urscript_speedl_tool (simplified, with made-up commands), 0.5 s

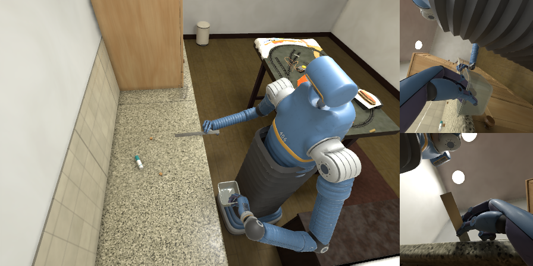R 103 1126 907, -27 -26 -93, 13 -96 23, 0, tips 15 37 143, 24 49 142, 6 49 141, -9 32 65. L 248 1117 397, -36 86 37, -12 35 -93, 0, tips 15 -32 144, 24 -48 143, 6 -47 142, -11 -45 137. Camera 2032, 4 78 62, 100 -5 0

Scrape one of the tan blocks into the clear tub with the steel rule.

right: speedl(in_tool([-0.004, 0.059, 0.010, 0.54, 0.11, -0.29]), a=5)
right: rq_move(255)
right: set_thumb([0.000, 0.000, 0.000])
right: set_index([0.000, 0.000, 0.000])
right: set_middle([0.000, 0.000, 0.000])
right: set_ring([0.000, 0.002, -0.009])
left: speedl(in_tool([0.005, 0.013, 0.021, -0.01, 0.00, -0.02]), a=5)
left: rq_move(255)
left: set_thumb([0.000, 0.000, 0.000])
left: set_index([0.000, 0.000, 0.000])
left: set_middle([0.000, 0.000, 0.000])
left: set_ring([0.000, 0.000, 0.000])
